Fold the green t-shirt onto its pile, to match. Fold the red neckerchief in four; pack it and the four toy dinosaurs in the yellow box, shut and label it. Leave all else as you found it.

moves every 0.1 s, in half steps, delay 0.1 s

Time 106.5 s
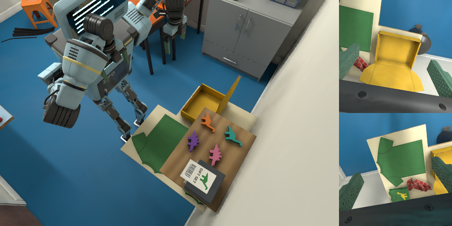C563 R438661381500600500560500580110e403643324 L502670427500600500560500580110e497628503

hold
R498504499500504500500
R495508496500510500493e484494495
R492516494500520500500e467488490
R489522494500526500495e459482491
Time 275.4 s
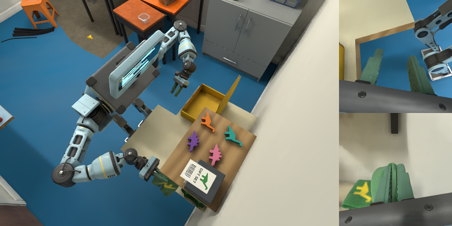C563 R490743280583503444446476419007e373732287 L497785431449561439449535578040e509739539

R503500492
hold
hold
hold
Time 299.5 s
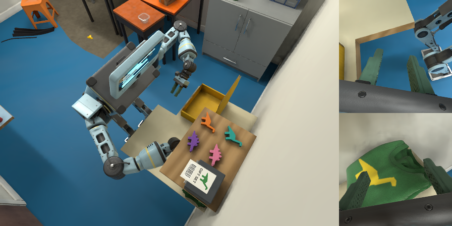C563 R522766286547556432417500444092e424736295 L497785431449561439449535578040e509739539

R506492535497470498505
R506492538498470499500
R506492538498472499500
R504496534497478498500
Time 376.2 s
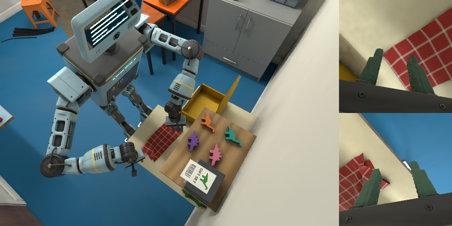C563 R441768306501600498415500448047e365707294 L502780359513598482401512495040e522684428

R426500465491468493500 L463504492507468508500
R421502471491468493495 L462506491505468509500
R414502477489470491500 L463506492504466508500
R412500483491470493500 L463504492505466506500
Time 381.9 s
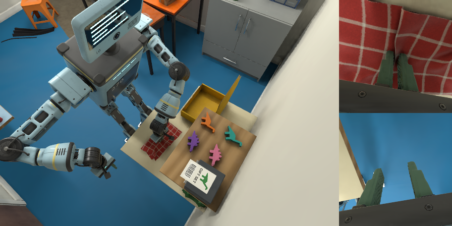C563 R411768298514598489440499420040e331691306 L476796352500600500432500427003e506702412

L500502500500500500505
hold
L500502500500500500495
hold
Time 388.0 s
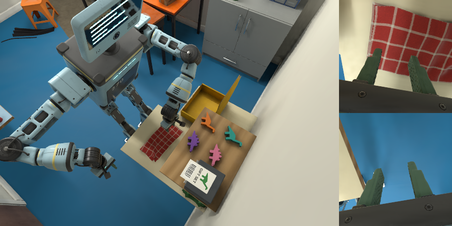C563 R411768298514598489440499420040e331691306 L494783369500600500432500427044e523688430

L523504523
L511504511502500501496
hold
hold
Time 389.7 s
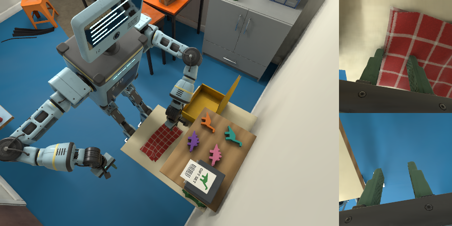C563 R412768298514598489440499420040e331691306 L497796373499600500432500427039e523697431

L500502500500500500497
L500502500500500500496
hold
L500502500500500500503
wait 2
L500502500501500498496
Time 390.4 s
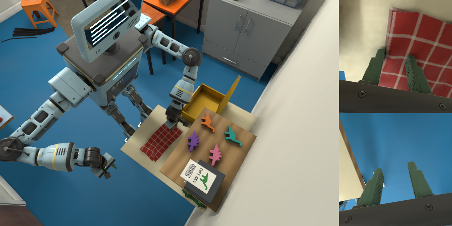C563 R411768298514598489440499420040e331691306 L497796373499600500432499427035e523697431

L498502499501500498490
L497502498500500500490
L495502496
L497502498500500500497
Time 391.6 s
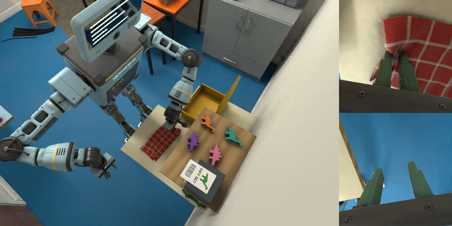C563 R411768298514598489440499420040e331691306 L495796371500600500432500427008e522697429

L495502496500500500497
hold
L498502496
L496502495
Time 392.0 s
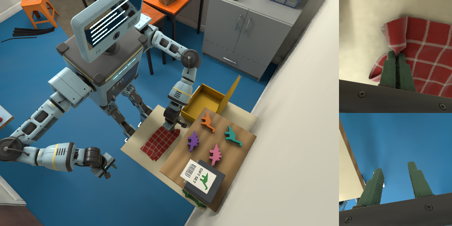C563 R411768298514598489440499420040e331691306 L494796370500600500432500427003e522697428

hold
hold
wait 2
L495492496e498490493
L492480494e498482493
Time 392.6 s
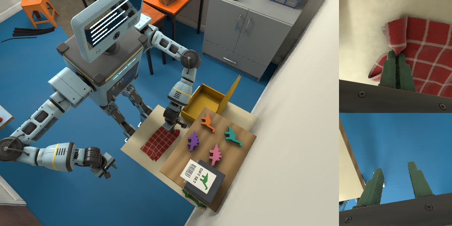C563 R411768298514598489440499420040e331691306 L494796370500600500432500427003e521697427

L490466490e496478492
L488456486
L484456485
L483458482
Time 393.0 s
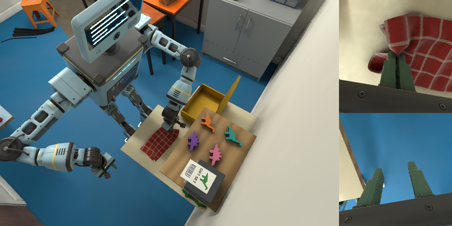C563 R411768298514598489440499420040e331691306 L492788367500600500432500427003e521692426

L480460480
L479460478
L476462476
L474466472e478482476
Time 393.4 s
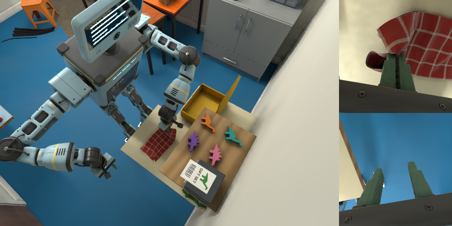C563 R411768298514598489440499420040e331691306 L486779362500600500432500427003e518688423

L473474469e477486474
L471482470e475494473
L467488467502502501500
L469488465
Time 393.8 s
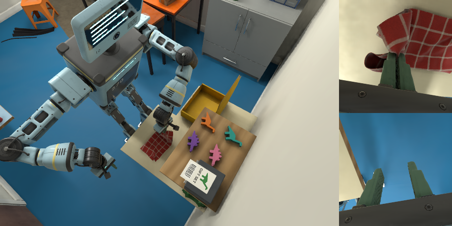C563 R411768298514598489440499420040e331691306 L481774356500600500432500427003e513686417

L472494471500500500500
L479498478
L489498489
hold
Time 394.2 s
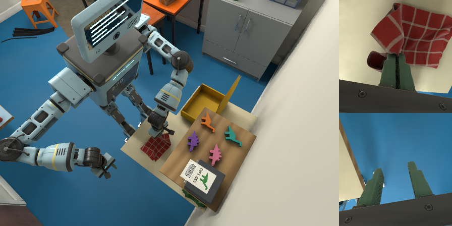C563 R411768298514598489440499420040e331691306 L476773350500600500432500427003e509687413

hold
hold
hold
L498500503 B502500500
L494500505 B504500500
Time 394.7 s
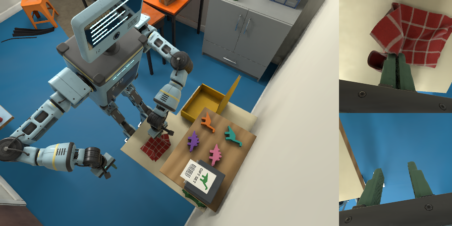C563 R412768297514598489440499420040e331691306 L475773351500600500432500427003e509687413

L492502507 B506500500
L488502509 B508500500
L486500512 B510500500
L482500514e497488498 B512500500
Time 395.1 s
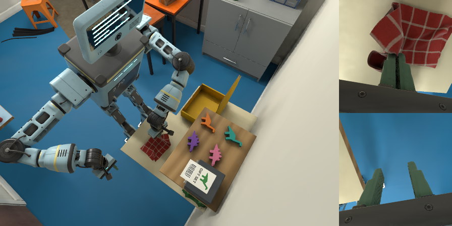C563 R415768295514598489440499420040e334691304 L475773350500600500432500427003e512687411

L481500515 B513500500
L478500516 B514500500
L478500518 B515500500
L477500517 B515500500
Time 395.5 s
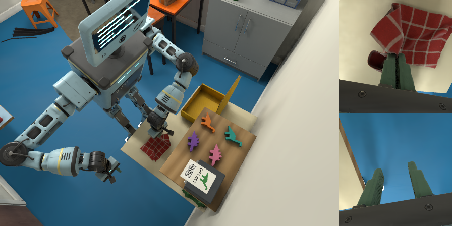C563 R419768292514598489440499420040e339691300 L475773350500600500432500427003e516685407

L475500519 B515500500
L475500519 B516500501
L475500519 B516500501
L478500518 B515500500
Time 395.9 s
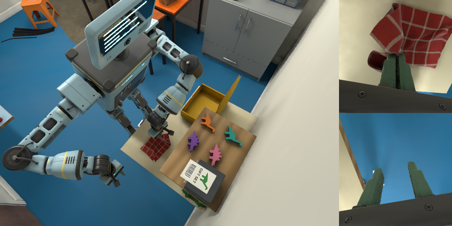C563 R425768288514598489440499420040e344691296 L476773350500600500432500427003e521684403

L479500517 B514500500
L479500514 B513500500
L482500514e492490494 B511500500
L486500512e492490494 B510500500
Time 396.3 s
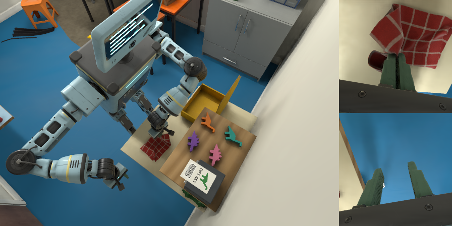C563 R430768284514598489440499420040e349691292 L476773350499600500432499427003e525683399

L487500510501500498500e495496496 B508500500
L489500507 B506500500
L492500507 B504500500
B503500500
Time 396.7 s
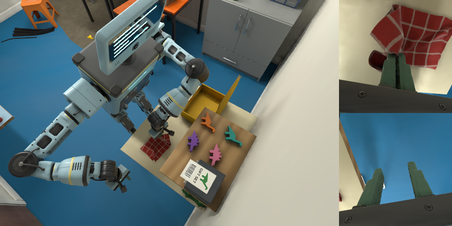C563 R432768283514598489440499420040e351691291 L476773350500600500432500427003e526682397

hold
L500500500
hold
hold
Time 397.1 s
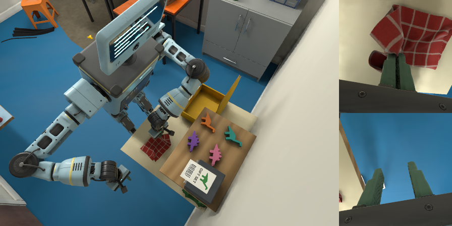C563 R432768282514598489440499420040e351691290 L476773350500600500432500427003e527682396

hold
Le509520505
Le519548512
Le522566517
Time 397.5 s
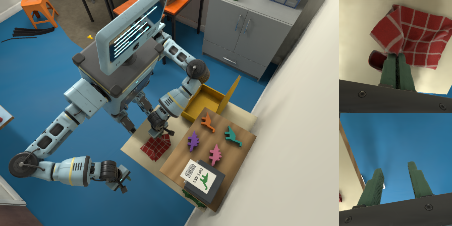C563 R432768282514598489440499420040e351691290 L476773350500600501432500427003e529687398

L501498498e519570518
Le515574517
Le509574517
Le502572517
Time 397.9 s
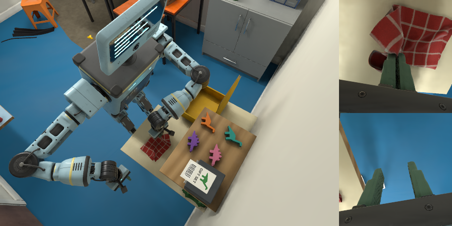C563 R432768282514598489440499420040e351691291 L476773350500600501432500427003e532703401

L501500498e497572518
Le491572518
L501500498498500499500e487570517
Le483564515
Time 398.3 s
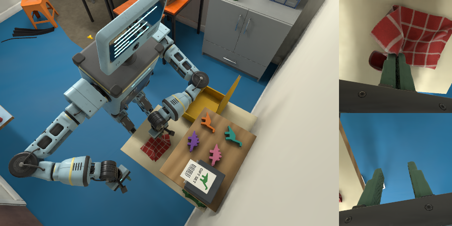C563 R432768282514598489440499420040e351691290 L476773350500600501432500427003e530718405

L494504495
L487508487
L482514481499500502500
L476518476
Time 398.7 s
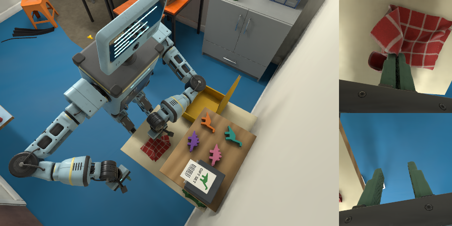C563 R432768282514598489440499420040e351691290 L473775347499600500432500427003e526724404

L472520474497500500500
L472520474
L476522476499500502500
L476524476498500503500
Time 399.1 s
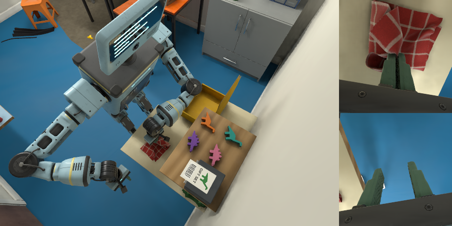C563 R432768282514598489440499420040e351691290 L468779342499600499432499427003e520725400

L476526476496500502500
L477526477496500502500
L477528477496500505500
L479528478496500505500
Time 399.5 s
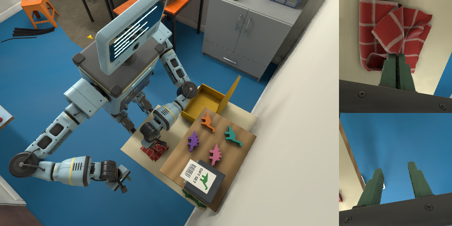C563 R432768282514598489440499420040e351691290 L463785337497600497432495427003e515728398

L482524484496500502500
L487518487
L492510494499500502500
hold
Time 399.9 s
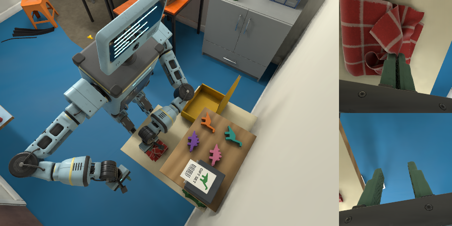C563 R432768282514598489440499420040e351691290 L460789334496600495432493427003e511730397

hold
hold
hold
L502506501
L502510501499500502505
